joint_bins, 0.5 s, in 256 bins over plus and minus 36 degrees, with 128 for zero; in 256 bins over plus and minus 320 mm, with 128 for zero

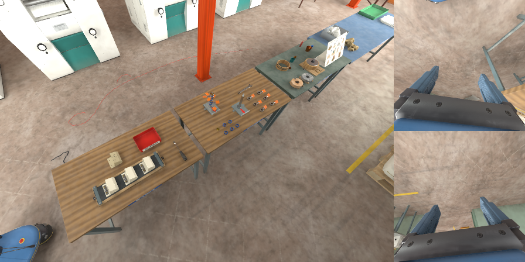R joints 46 36 95 0 -105 0, 503 -654 345, 32 -32 -89, 72 69 1, 94. L joints -25 -8 120 0 -91 0, 422 55 148, 33 -15 -93, 42 91 1, 94. Torso joints 829. Base. Camera 1837 399 1446, -2 50 -87, 100 7 1

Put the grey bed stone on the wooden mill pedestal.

128 128 128 128 128 128 255 128 128 128 128 128 128 255 128 144 103 147
